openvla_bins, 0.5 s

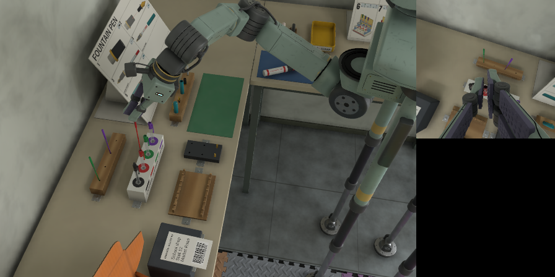R -180 -62 1066, -55 57 61, -14 -78 61, 5. Camera 1865, 0 -63 -78

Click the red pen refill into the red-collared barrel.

127 158 166 128 127 127 16
